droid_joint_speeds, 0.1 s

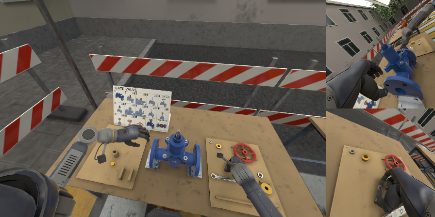R joints 92 31 -113 86 -3 -51 69, 454 -314 730, 7 10 -99, 81 -58 0, 4, tips 18 32 106, 20 60 108, 7 43 67, -10 40 59, -21 40 53. L joints 97 38 -95 106 93 -64 -63, 411 167 943, 22 -40 -89, -44 78 -45, 40, tips 15 -19 124, 21 -74 125, 4 -74 125, -12 -75 122, -28 -77 109. Torso joints 626. Base. Camera 113 14 1490, 70 12 -70, 17 -99 0

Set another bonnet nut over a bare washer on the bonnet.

[0.05, 0.09, 0.01, 0.25, 0.12, -0.19, -0.08, 1.00, 0.000, 0.000, 0.000, 0.000, 0.000, 0.000, 0.000, 0.000, -0.014, 0.000, 0.000, 0.000, -0.001, 0.006, -0.011, 0.00, 0.00, 0.00, 0.00, 0.00, 0.00, 0.00, 0.58, 0.000, 0.000, 0.000, 0.000, 0.000, 0.000, 0.000, 0.000, 0.000, 0.000, 0.000, 0.000, 0.000, 0.000, 0.000, 0.000, 0.000, 0.000, 0.00]
